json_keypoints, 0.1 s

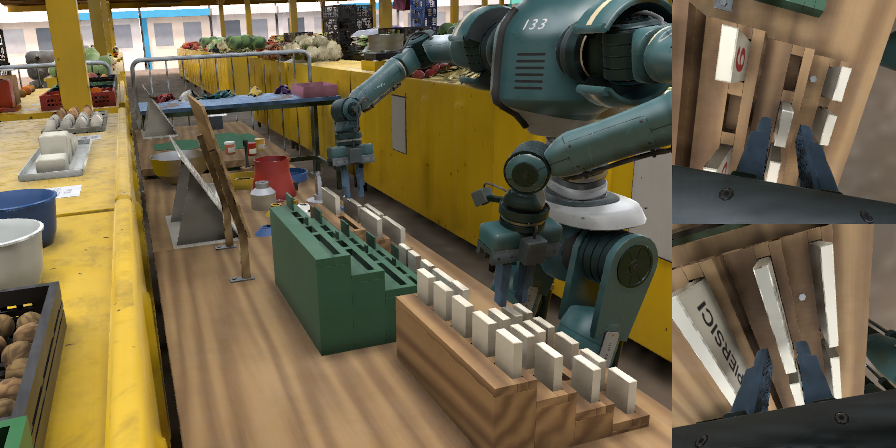R 309 -422 118, -1 17 -98, -100 0 1, 25. L 309 306 119, 0 -17 -99, -100 0 0, 25. Base. Camera 822 1102 516, -28 -92 -29, -95 30 -5
{"right": {"points": [309.7, -442.4, 235.7, 331.6, -421.6, 117.4, 286.5, -421.6, 117.7]}, "left": {"points": [309.0, 326.5, 236.7, 286.3, 305.8, 118.6, 331.2, 305.8, 118.5]}, "base": [0.0, 0.0, 0.000]}

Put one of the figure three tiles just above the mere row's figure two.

{"right": {"points": [309.8, -442.4, 235.7, 331.6, -421.6, 117.4, 286.6, -421.6, 117.7]}, "left": {"points": [308.4, 326.1, 230.8, 285.9, 305.4, 112.6, 330.9, 305.4, 112.6]}}
